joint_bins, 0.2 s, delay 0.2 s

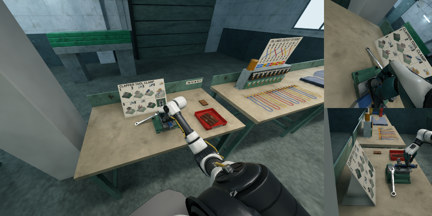R joints 19 27 98 34 -79 -22, 528 -363 989, 5 -13 -99, 92 40 0, 5, tips 15 32 124, 16 61 126, 7 44 68, -10 40 60, -21 40 55. Torso joints 456. Base. Camera 63 -50 1568, 65 -41 -65, -53 -85 0

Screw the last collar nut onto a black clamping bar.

129 113 125 83 122 202 0 128 128 128 128 128 128 128 128 127 128 128 127 128 129 127 128 128 128 128
